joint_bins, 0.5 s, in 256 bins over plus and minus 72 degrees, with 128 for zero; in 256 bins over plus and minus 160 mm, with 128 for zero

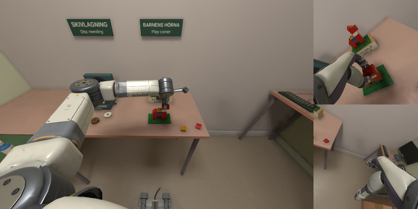R joints 86 90 -46 125 -89 92 -144, 399 -381 323, 0 0 -100, 100 0 0, 96, tips 15 -12 123, 21 106 124, 4 106 125, -13 107 122, -28 104 102. L joints 88 39 -91 99 51 -86 88, 626 194 122, 1 0 -100, -90 -45 -1, 25, tips 14 -26 124, 24 -66 125, 6 -67 125, -10 -43 56, -22 -42 51. Torso joints 612. Base. Head 23 39. Camera 127 33 555, 71 31 -63, 40 -92 0

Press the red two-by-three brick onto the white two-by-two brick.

128 129 128 128 128 128 128 255 128 128 128 128 128 128 128 128 128 128 128 128 128 128 128 130 128 127 129 129 128 128 96 126 150 134 129 114 131 128 115 131 128 128 128 128 128 128 128 128 128 128 128 128
